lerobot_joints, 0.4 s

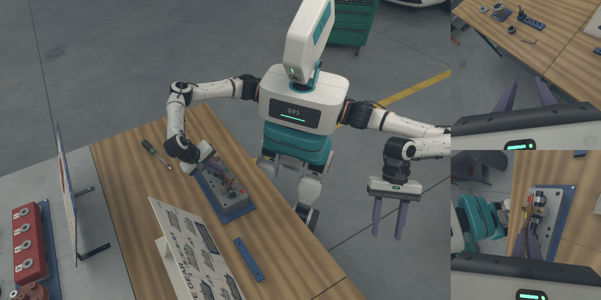R joints 108 39 -103 74 -44 104 -17, 434 -190 136, -46 32 -83, 68 -48 -56, 7. L joints 123 76 -97 118 -102 91 50, 484 399 193, 54 19 -82, 21 -97 -10, 50. Torso joints 313. Base. Camera 1046 186 1025, -59 -33 -73, -44 90 -5
{"right_j1.pos": 108.3, "right_j2.pos": 39.3, "right_j3.pos": -103.3, "right_j4.pos": 74.0, "right_j5.pos": -43.6, "right_j6.pos": 103.8, "right_j7.pos": -16.6, "right_grip.pos": 5, "left_j1.pos": 123.0, "left_j2.pos": 75.6, "left_j3.pos": -97.4, "left_j4.pos": 118.1, "left_j5.pos": -101.8, "left_j6.pos": 91.0, "left_j7.pos": 50.0, "left_grip.pos": 39, "t1.pos": 313.2, "forward.pos": 0.0, "left.pos": 0.0, "turn_left.pos": 0.0}

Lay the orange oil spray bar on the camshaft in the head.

{"right_j1.pos": 107.7, "right_j2.pos": 39.5, "right_j3.pos": -103.3, "right_j4.pos": 74.5, "right_j5.pos": -44.1, "right_j6.pos": 103.2, "right_j7.pos": -17.0, "right_grip.pos": 0, "left_j1.pos": 123.0, "left_j2.pos": 75.6, "left_j3.pos": -97.4, "left_j4.pos": 118.1, "left_j5.pos": -101.8, "left_j6.pos": 90.9, "left_j7.pos": 50.0, "left_grip.pos": 39, "t1.pos": 313.2, "forward.pos": 0.2, "left.pos": 0.0, "turn_left.pos": 0.0}
